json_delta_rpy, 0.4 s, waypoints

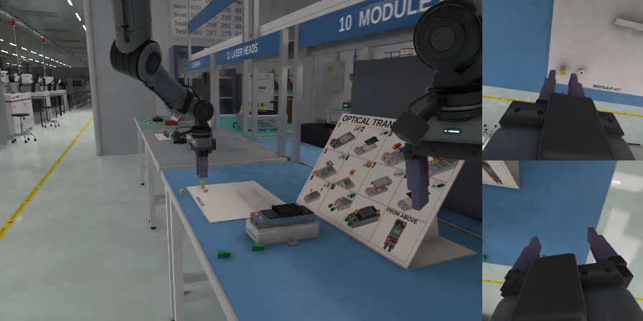R 258 -260 195, 26 -3 -97, 3 -100 4, 94. L 371 571 54, 0 0 -100, -31 -95 0, 28. Base. Camera -209 -427 341, 58 78 -21, 80 -60 0

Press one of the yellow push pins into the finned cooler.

{"right": {"position": {"x": -0.1, "y": 0.1, "z": -0.2}}, "left": {"position": {"x": 1.1, "y": -2.0, "z": -26.6}}, "base": {"forward": -0.2, "left": 0.1, "turn_left": 0.0}}
